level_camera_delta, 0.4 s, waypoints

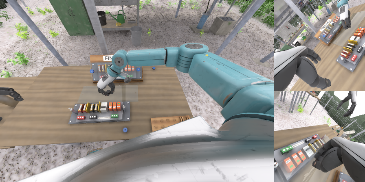R -162 454 282, 1 100 -3, -94 0 -34, 11, tips 16 33 124, 22 56 125, 4 63 125. L -487 323 134, 0 100 1, -21 1 -98, 66, tips 15 -6 124, 21 -88 125, 4 -87 125. Base. Head -18 57. Camera 587, 0 84 55, 100 0 0

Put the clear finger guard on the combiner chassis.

R450499447500499500489t500508498i499497499m500494498 L500500500500500500501t500500500i500500500m500500500 B500500500
